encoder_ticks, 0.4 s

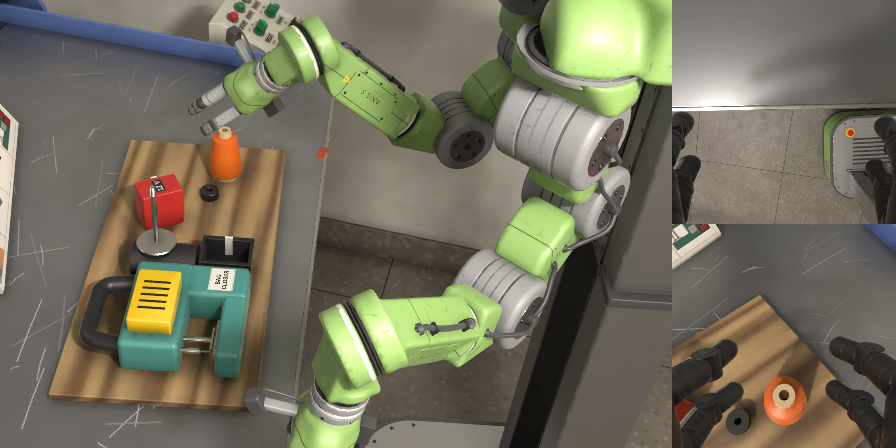R joints -20 -23 55 100 99 126 -95, 510 -198 139, 55 -42 -72, -60 -80 0, 66, tips 18 -41 147, 18 41 147, -18 40 147, -18 -41 147. L joints 50 -33 79 79 120 159 150, 340 449 87, 20 0 -98, -8 -100 -1, 126, tips 18 74 147, 18 -74 147, -18 -74 147, -18 74 147. Torso joints 737. Base. Camera 339 1061 1008, -2 -75 -66, -100 -3 6
1823,1791,2671,3182,3174,3485,968,66,18,-41,147,18,41,147,-18,40,147,-18,-41,147,2621,1671,2947,2942,3417,3858,3760,126,18,74,147,18,-74,147,-18,-74,147,-18,74,147,737,0,0,2048

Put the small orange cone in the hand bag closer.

1823,1791,2660,3184,3181,3474,979,66,18,-41,146,18,41,147,-18,40,147,-18,-41,147,2620,1672,2947,2942,3417,3858,3760,126,18,74,147,18,-74,147,-18,-74,147,-18,74,147,737,0,0,2048
